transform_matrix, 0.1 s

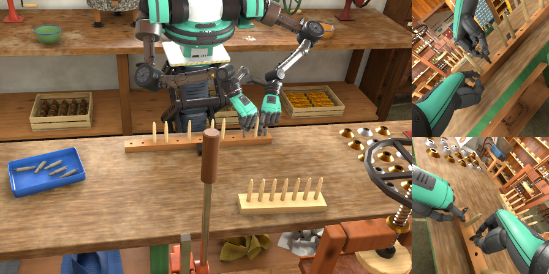R 544 37 73, 0 0 -100, 84 55 0, 1, tips 14 34 124, 17 55 126, 6 45 63, -10 43 56, -22 42 51. L 491 139 14, 21 -11 -97, -87 42 -24, 0, tips 32 -78 95, 29 -116 118, 5 -40 64, -10 -38 59, -22 -37 55. Base. Camera 1654 -501 913, -76 26 -59, 29 96 6
right matrix: -0.549 0.836 -0.004 0.544 0.836 0.549 0.005 0.037 0.006 -0.001 -1.000 0.073; gripper: 0.001; thumb: 0.014 0.034 0.124; index: 0.017 0.055 0.126; middle: 0.006 0.045 0.063; ring: -0.010 0.043 0.056; little: -0.022 0.042 0.051
left matrix: -0.439 -0.872 0.214 0.491 -0.898 0.425 -0.112 0.139 0.007 -0.242 -0.970 0.014; gripper: 0.000; thumb: 0.032 -0.078 0.095; index: 0.029 -0.116 0.118; middle: 0.005 -0.040 0.064; ring: -0.010 -0.038 0.059; little: -0.022 -0.037 0.055
base: 0.000 0.000 0.000

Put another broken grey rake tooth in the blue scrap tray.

right matrix: -0.549 0.836 -0.006 0.546 0.836 0.549 0.004 0.037 0.007 -0.003 -1.000 0.105; gripper: 0.000; thumb: 0.018 0.051 0.118; index: 0.020 0.037 0.119; middle: 0.006 0.045 0.062; ring: -0.011 0.044 0.055
left matrix: -0.439 -0.886 0.148 0.485 -0.899 0.434 -0.067 0.142 -0.005 -0.163 -0.987 -0.005; thumb: 0.032 -0.078 0.094; index: 0.028 -0.081 0.126
